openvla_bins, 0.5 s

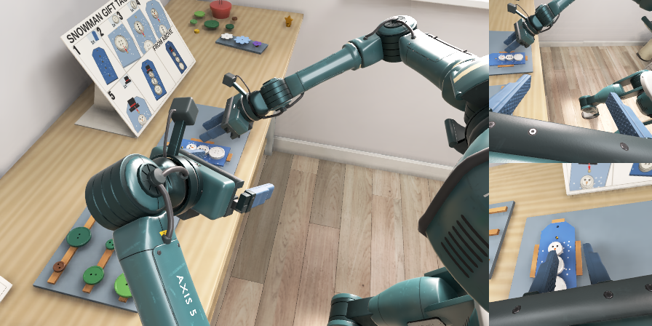R -95 -81 1024, -80 37 47, 10 -69 72, 37. L -20 15 578, 45 -7 89, 83 41 -38, 110. Base. Camera 707, 3 -72 -69

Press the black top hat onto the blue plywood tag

181 107 159 127 134 133 86 128 128 128 128 128 128 255 128 128 128
